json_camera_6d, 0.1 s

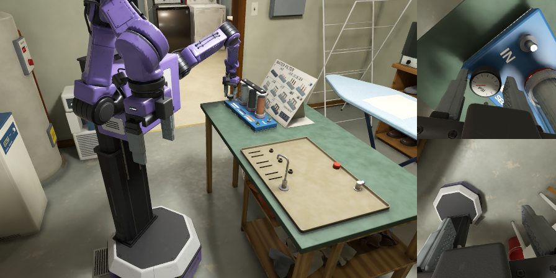R -117 14 602, 1 86 52, -45 46 -76, 94. L 139 -276 1744, 1 85 52, 88 24 -41, 51. Base. Camera 736, -1 -86 -51
{"right": {"position": [-0.117, 0.014, 0.602], "rotation": [0.895, 0.225, -0.385, -0.446, 0.465, -0.765], "gripper": 0.094}, "left": {"position": [0.139, -0.276, 1.744], "rotation": [0.474, -0.464, 0.748, 0.881, 0.242, -0.407], "gripper": 0.051}, "base": [0.000, 0.000, 0.000]}

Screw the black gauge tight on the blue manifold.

{"right": {"position": [-0.117, 0.013, 0.603], "rotation": [0.895, 0.226, -0.386, -0.447, 0.463, -0.765], "gripper": 0.094}, "left": {"position": [0.140, -0.275, 1.744], "rotation": [-0.100, -0.514, 0.852, 0.995, -0.060, 0.081], "gripper": 0.051}, "base": [0.000, 0.000, 0.000]}
